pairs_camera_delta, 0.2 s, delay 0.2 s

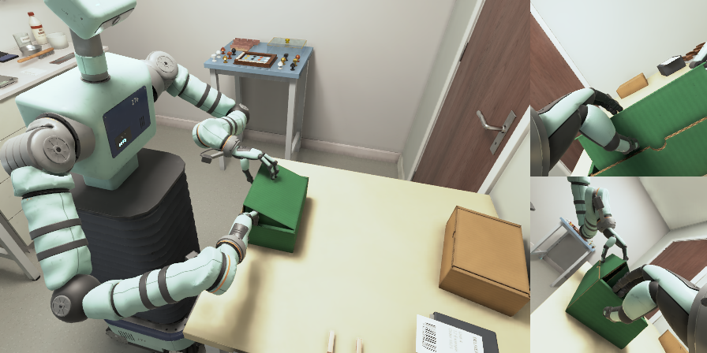R -40 135 778, 22 28 94, 31 -93 20, 29, tips 12 19 105, 18 60 105, 3 61 105. L -5 7 881, 42 87 27, -88 31 37, 52, tips 12 -6 104, 18 -68 105, 4 -73 105. Base. Camera 677, 1 -77 -63

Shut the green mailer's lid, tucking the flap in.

R: position x=+1 y=+3 z=+3 rotation rx=-0.5 ry=-0.3 rz=+0.3 grip=-2 thumb thumb_x=+0 thumb_y=+0 thumb_z=+0 index index_x=-1 index_y=+1 index_z=+0 middle middle_x=+1 middle_y=-4 middle_z=+0 | L: position x=-18 y=+4 z=-11 rotation rx=+0.3 ry=-0.2 rz=+0.3 grip=+2 thumb thumb_x=+0 thumb_y=+1 thumb_z=+0 index index_x=+0 index_y=-1 index_z=+0 middle middle_x=+0 middle_y=-1 middle_z=+0 | base forward=+0 left=+0 turn_left=+0.0
